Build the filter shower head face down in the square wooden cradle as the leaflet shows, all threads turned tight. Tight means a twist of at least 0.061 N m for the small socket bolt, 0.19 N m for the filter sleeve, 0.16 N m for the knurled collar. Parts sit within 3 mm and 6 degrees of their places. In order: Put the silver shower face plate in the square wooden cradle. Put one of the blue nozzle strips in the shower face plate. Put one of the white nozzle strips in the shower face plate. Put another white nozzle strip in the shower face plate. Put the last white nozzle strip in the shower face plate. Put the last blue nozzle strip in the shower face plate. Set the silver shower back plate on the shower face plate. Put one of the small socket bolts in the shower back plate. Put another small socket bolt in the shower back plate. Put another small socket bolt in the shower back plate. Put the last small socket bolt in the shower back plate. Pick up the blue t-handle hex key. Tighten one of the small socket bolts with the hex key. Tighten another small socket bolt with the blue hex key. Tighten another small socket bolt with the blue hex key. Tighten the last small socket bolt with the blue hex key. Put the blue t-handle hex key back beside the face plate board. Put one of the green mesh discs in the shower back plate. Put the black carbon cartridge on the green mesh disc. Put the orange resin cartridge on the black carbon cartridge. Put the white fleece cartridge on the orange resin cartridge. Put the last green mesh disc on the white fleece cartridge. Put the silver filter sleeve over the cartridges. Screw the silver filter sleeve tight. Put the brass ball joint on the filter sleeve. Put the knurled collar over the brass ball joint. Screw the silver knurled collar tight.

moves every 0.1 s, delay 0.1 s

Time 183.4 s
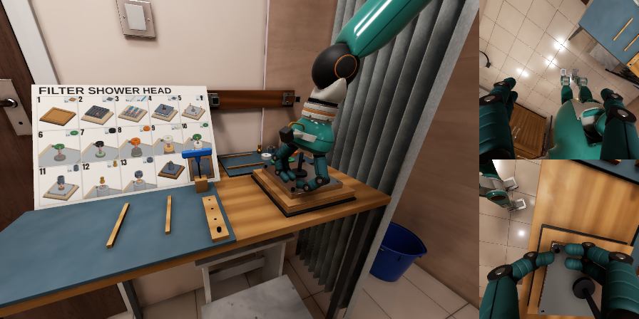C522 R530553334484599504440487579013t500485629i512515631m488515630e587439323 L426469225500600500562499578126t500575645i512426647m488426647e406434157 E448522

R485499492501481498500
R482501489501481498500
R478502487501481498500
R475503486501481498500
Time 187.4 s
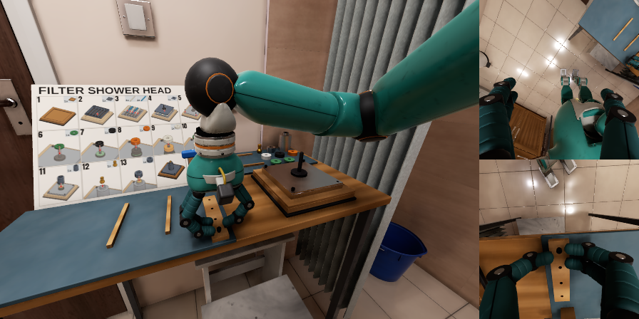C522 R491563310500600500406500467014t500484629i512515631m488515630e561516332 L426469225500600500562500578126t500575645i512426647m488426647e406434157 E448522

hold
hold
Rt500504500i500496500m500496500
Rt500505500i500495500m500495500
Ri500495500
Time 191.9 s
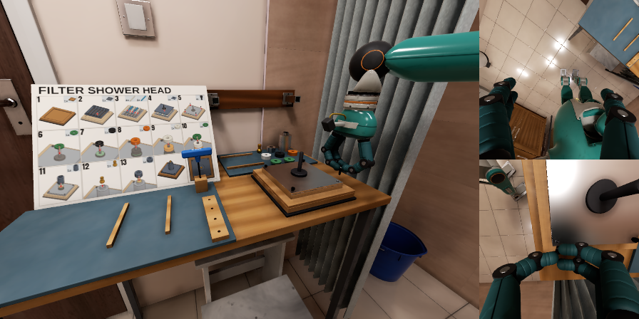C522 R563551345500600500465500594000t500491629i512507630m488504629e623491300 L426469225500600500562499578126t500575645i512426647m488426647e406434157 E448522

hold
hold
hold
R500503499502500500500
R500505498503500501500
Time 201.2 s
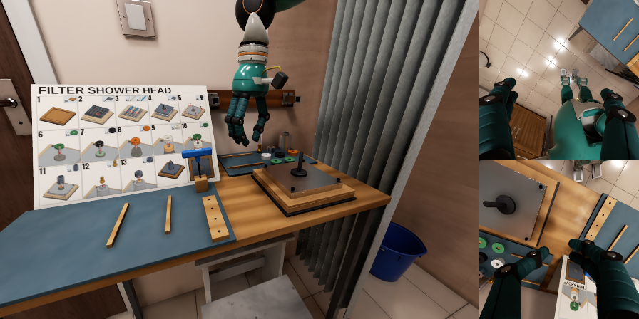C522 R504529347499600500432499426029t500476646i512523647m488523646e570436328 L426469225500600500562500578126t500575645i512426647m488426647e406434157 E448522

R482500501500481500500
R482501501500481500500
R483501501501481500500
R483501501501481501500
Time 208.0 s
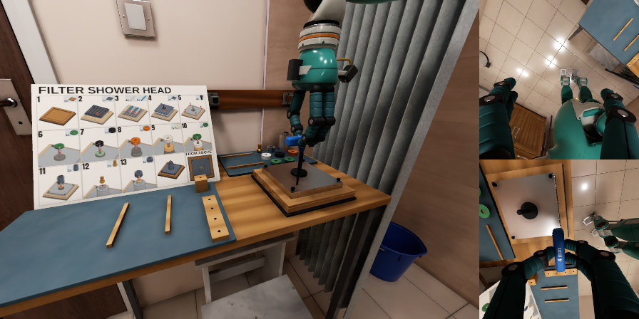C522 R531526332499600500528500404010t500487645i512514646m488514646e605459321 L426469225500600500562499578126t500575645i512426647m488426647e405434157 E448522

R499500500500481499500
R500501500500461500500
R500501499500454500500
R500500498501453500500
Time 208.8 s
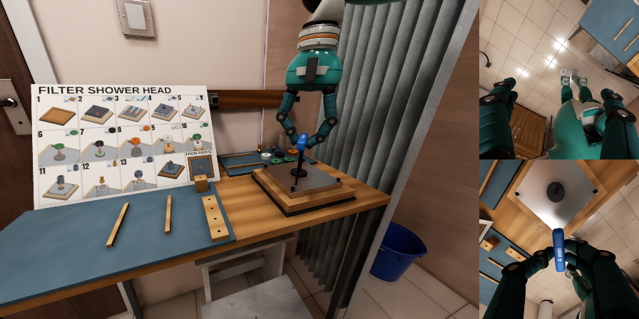C522 R531527332500600500594500467010t500487645i512514646m488514646e604460321 L426469225500600500562500578126t500575645i512426647m488426647e406434157 E448522

hold
hold
R499501501
R498503502500501501500
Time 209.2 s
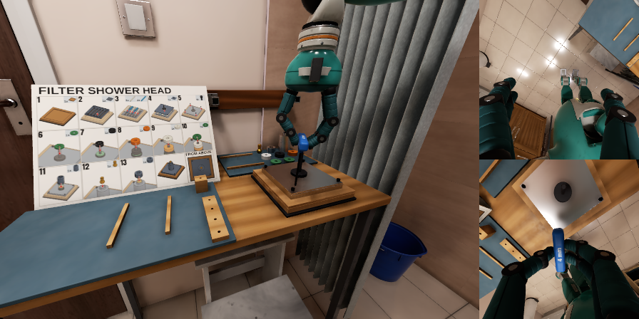C522 R531527332500600500597500476010t500487645i512514646m488514646e604459321 L426469225500600500562500578126t500575645i512426647m488426647e406434157 E448522

hold
hold
hold
R499501499
R498502498
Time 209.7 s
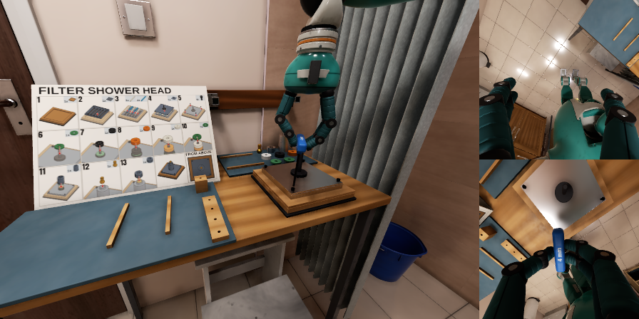C522 R530528332500600500597500475010t500487645i512514646m488514646e604459321 L426469225500600500562500578126t500575645i512426647m488426647e406434157 E448522

R498504499
R499505500
hold
R500503500500503499500
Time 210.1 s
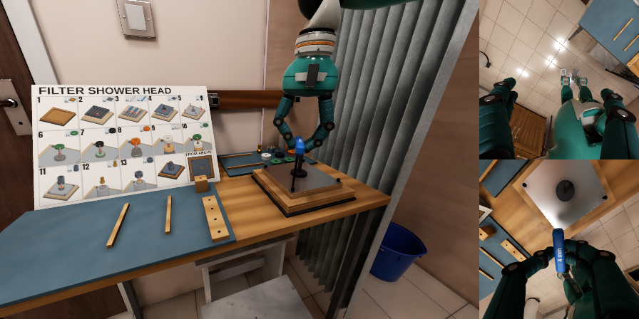C522 R529529332499600500597501476010t500487645i512514646m488514646e603459322 L426469225500600500562499578126t500575645i512426647m488426647e406434157 E448522

R500503500499523499500
R499503501499544500500
R499503501499555500500
R499503502499557500500t500519491m500483493
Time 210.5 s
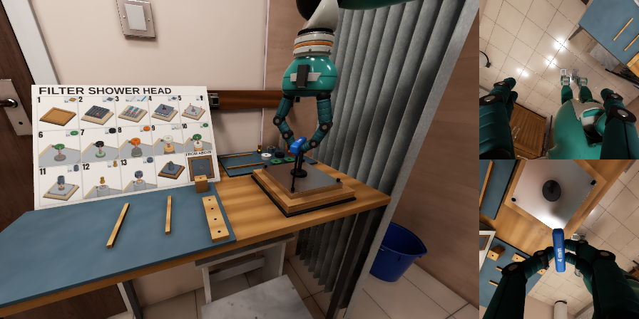C522 R529529332500600500578500438010t500487645i512514646m488514646e603458322 L426470225500600500562499578126t500575645i512426647m488426647e406434157 E448522

R499503502499558500500
R500503502499554500500e497496500
R500503501499534500500
hold
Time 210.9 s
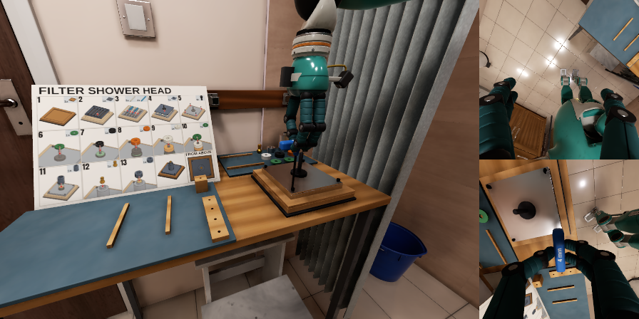C522 R529529333500600500512501401010t500487645i512514646m488514646e602458322 L426469225500600500562499578126t500575645i512426647m488426647e406434157 E448522

hold
R501503500
R501502500
R501499500
R501496500500497500500
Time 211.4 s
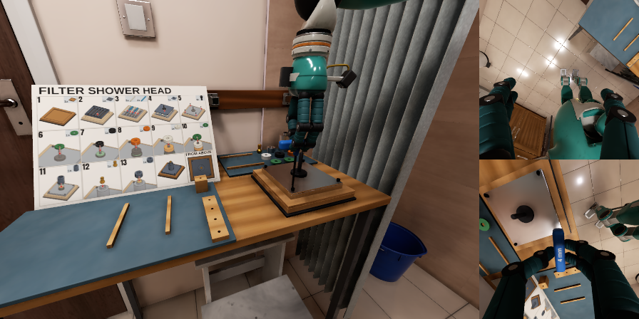C522 R529529333500600500508500400010t500487645i512514646m488514646e602457322 L426469225500600500562499578126t500575645i512426647m488426647e406434157 E448522

R501496499500477500500
R501498498500456500500
R501500498501446500500
R501500498501444500500
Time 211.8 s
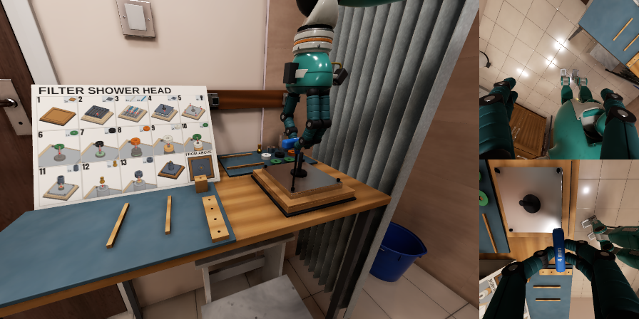C522 R529528332500600500548500412010t500487645i512514646m488514646e603458322 L426469225500600500562499578126t500575645i512426647m488426647e406434157 E448522

R502500499501443500500e501500499
R502500499501447500500
R501501499501467500500
R500501500500488500500
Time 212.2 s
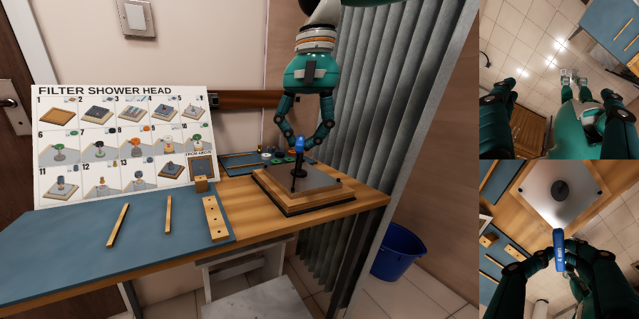C522 R530528331500600500596500472010t500487645i512514646m488514646e603459322 L426469225500600500562499578126t500575645i512426647m488426647e406434157 E448522

R500501501500498500500
hold
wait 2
R500500499
hold
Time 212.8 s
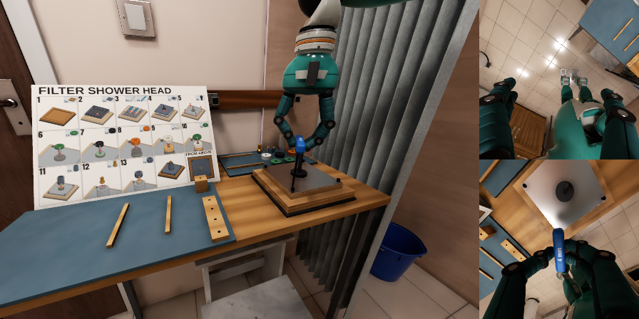C522 R530528332500600500597500476010t500487645i512514646m488514646e603459322 L426469225500600500562500578126t500575645i512426647m488426647e406434157 E448522

hold
R501501500
hold
hold
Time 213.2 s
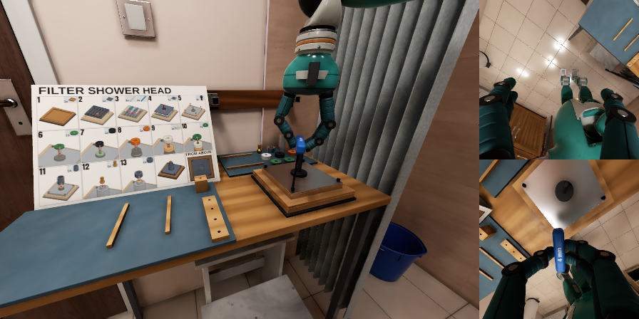C522 R530528331500600500597500476010t500487645i512514646m488514646e604459322 L426469225500600500562499578126t500575645i512426647m488426647e406434157 E448522

hold
R500500500499500500500
R500501500
R500502500
R500502500
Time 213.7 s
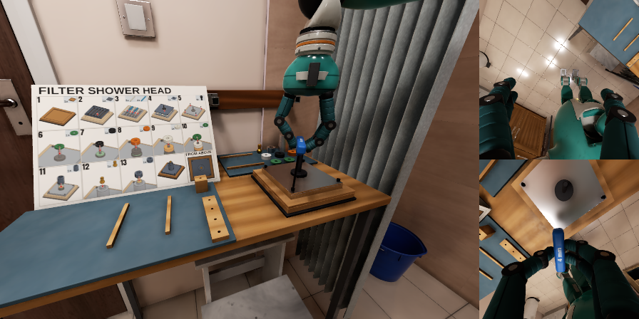C522 R530528331500600499597500476010t500487645i512514646m488514646e604459322 L426469225500600500562500578126t500575645i512426647m488426647e406434157 E448522

hold
R500501500500502500500
R500501500500514500500
R499501500499526500500
R499502501499533500500
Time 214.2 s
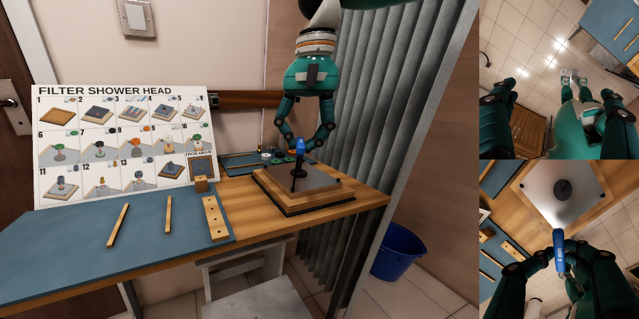C522 R530529331500600500595500468010t500487645i512514646m488514646e603459322 L426469225500600500562499578126t500575645i512426647m488426647e406434157 E448522

R499502501499534500500
R500502501499534500500
R500502501499535499500e499496500
R499502501499535499500t500518492i500483493m500483492
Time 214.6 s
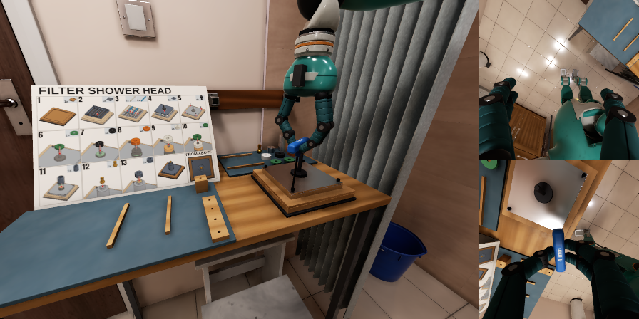C522 R529529332499600499569500428010t500487645i512514646m488514646e603459322 L426469225500600500562499578126t500575645i512426647m488426647e406434157 E448522

R499502501499534499500
R500502501500534500500
R500502501500532500500
R500502500499521500500
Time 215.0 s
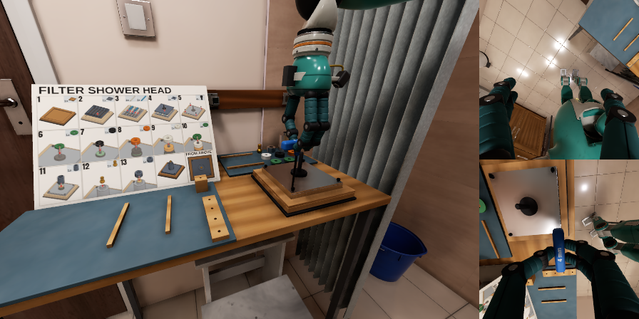C522 R529529332500600500525500403010t500487645i512514646m488514646e603458322 L426469225500600500562499578126t500575645i512426647m488426647e406434157 E448522

hold
hold
hold
R501502500499512500500
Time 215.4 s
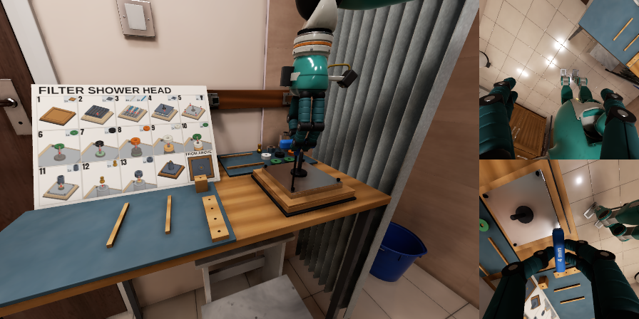C522 R529529332499600500507500400010t500487645i512514646m488514646e603458322 L426469225500600500562499578126t500575645i512426647m488426647e406434157 E448522

R501502500499524499500
R501502501499528499500
R501502501499528500500
R502502500499529500500e502498498
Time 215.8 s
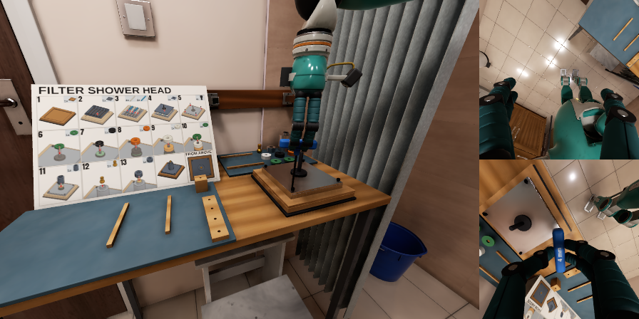C522 R529529333500600500481500402010t500487645i512514646m488514646e602458322 L426469225500600500562499578126t500575645i512426647m488426647e406434157 E448522

R502502500499529500500
R501502500499529499500
R501502501499529499500
R501502501499529500500
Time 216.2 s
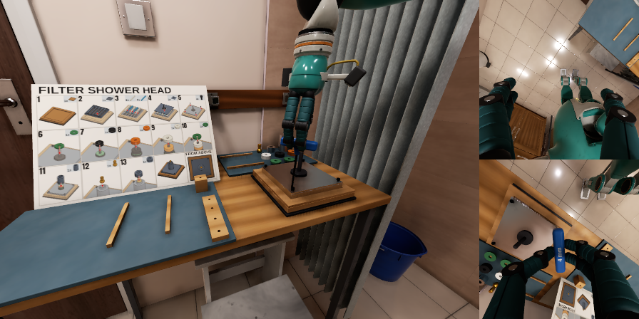C522 R529528333500600500442499418010t500487645i512514646m488514646e603458322 L426469225500600500562499578126t500575645i512426647m488426647e405434157 E448522

R501502501499529500500
R502502500499529500500
R502502500499528499500
R501502500499529499500
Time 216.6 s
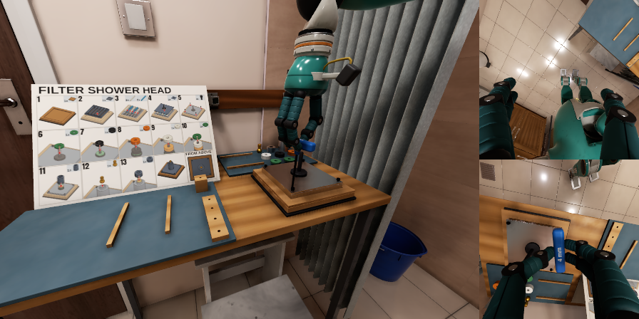C522 R530528333499600500414499449010t500487645i512514646m488514646e603458322 L426469225500600500562499578126t500575645i512426647m488426647e405434157 E448522

R501502500499529500500
R502502500499529500500e500499499
R502502500499528500500
R501502500499528500500
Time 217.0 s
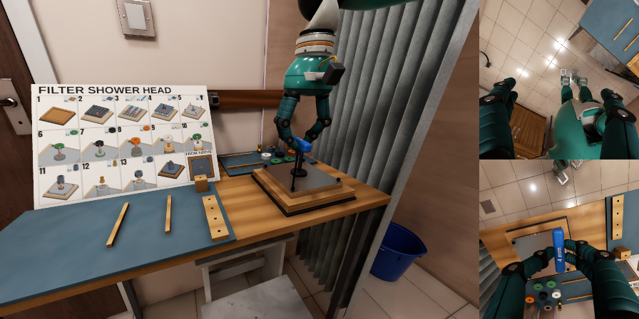C522 R530528334500600500401500488010t500486645i512514646m488514646e604458321 L426469225500600500562499578126t500575645i512426647m488426647e406434157 E448522

R501502500499527500500
R501502500499518500500
hold
hold
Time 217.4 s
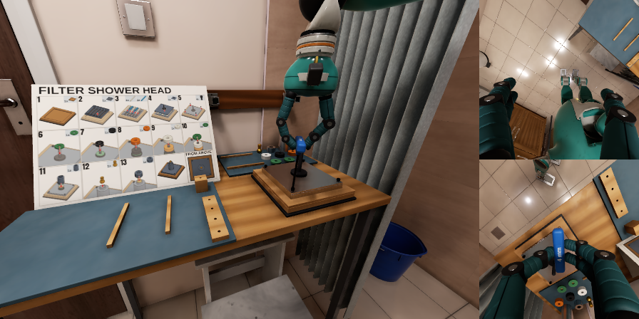C522 R531529334499600500403499523010t500486645i512514646m488514646e604458321 L426469225500600500562499578126t500575645i512426647m488426647e406434157 E448522

R499497500
R499492500
hold
hold
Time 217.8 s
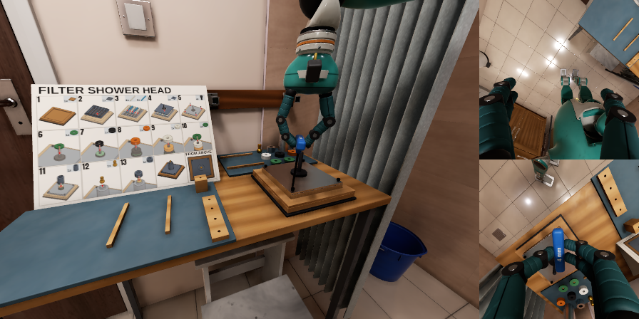C522 R530527334499600499403499524010t500486645i512513646m488513646e604458321 L426469225500600500562500578126t500575645i512426647m488426647e406434157 E448522

hold
R499501500501478500500
R498500500501456500500e497496501
R497500499501448500500
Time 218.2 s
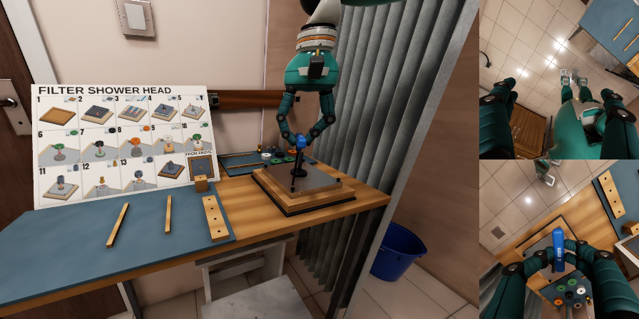C522 R530527334499600500401499512010t500486645i512513646m488513646e604459321 L426469225500600500562500578126t500575645i512426647m488426647e406434157 E448522

R498500499501447500500
R498500499501447501500
R499500499501447501500
R499500498501447500500i500483492m500484493e499498501
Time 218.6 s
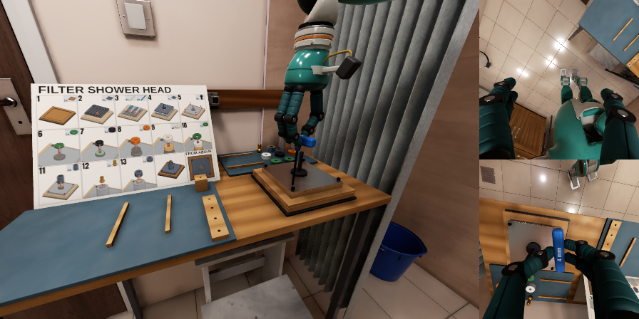C522 R529526333500600499421499439010t500486645i512513646m488513646e603458322 L426469225500600500562499578126t500575645i512426647m488426647e405433157 E448522

R500500498501451500500
R500500499501469500500
hold
R500500500500498500500
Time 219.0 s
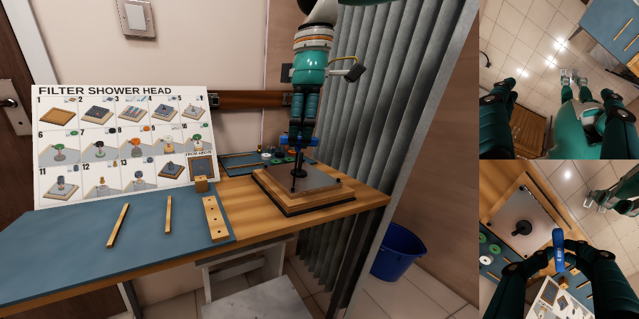C522 R529527333500600500474500403010t500486645i512513646m488513646e603458322 L426469225500600500562500578126t500575645i512426647m488426647e406434157 E448522

hold
hold
R500500499500479500500
R500500498501457501500
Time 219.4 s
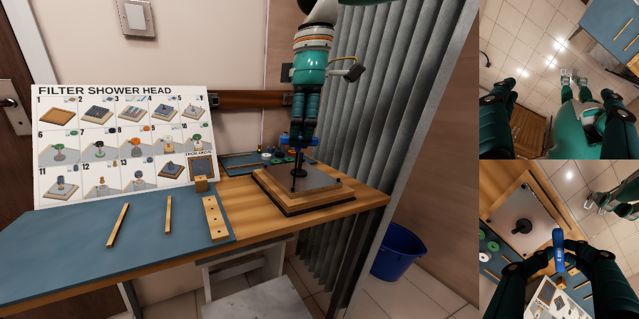C522 R529527333500600500476500403010t500486645i512513646m488513646e603458322 L426469225500600500562500578126t500575645i512426647m488426647e406434157 E448522

R500500498501448501500
R501500498501447500500e501498499
R501500498501447500500
R501500499501447501500
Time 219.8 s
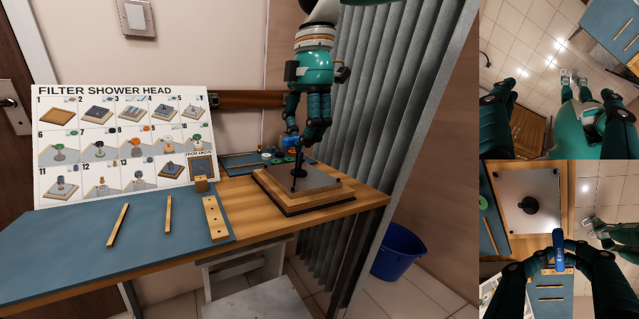C522 R529527332500600500544500410010t500486645i512513646m488513646e603458322 L426469225500600500562500578126t500575645i512426647m488426647e405434157 E448522

R501499500501447501500
R502500499501451500500
R501500499501469500500
R500500500500488500500
